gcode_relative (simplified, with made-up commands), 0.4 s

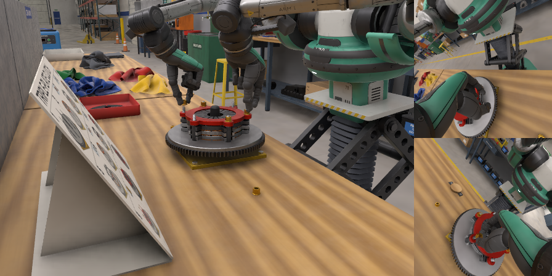R 518 -40 139, -1 1 -100, -95 -31 1, 1, tips 16 35 125, 16 58 125, 6 45 62, -10 43 56, -22 42 51. L 420 143 157, 0 -1 -100, 73 68 -1, 12, tips 15 -28 124, 15 -66 125, 6 -43 74, -10 -41 65, -22 -39 59. Base. Camera 796 821 342, -35 -88 -32, -93 37 -1

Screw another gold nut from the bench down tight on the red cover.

T1 G91 G1 X-0.2 Y0.0 Z-1.4 A-0.1 B-0.5 C0.2 S0.0
T1 M100 (thumb) -1.8 0.5 -0.6
T2 G91 G1 X25.0 Y59.9 Z-0.3 A0.2 B0.2 C39.8 S12.3
